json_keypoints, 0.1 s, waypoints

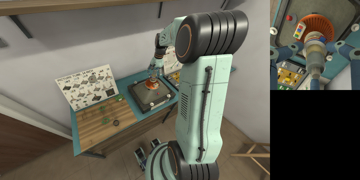R 457 -214 268, 1 1 -100, 100 2 1, 48, tips 0 -33 146, 28 16 146, -28 16 146. Base. Camera 42 175 739, 56 -29 -77, -46 -89 0
{"arm": {"points": [455.0, -215.4, 387.8, 422.4, -214.5, 267.4, 490.8, -213.4, 268.3], "thumb": [0.0, -32.6, 146.4], "index": [27.8, 16.1, 146.3], "middle": [-27.8, 15.9, 146.5]}, "base": [0.0, 0.0, 0.000]}

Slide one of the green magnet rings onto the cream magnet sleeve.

{"arm": {"points": [455.9, -213.5, 421.9, 423.1, -212.6, 301.4, 492.0, -211.6, 302.4], "thumb": [0.0, -33.0, 146.6], "index": [28.1, 16.4, 146.2], "middle": [-27.9, 16.1, 146.4]}, "base": [-0.4, 0.0, 0.000]}
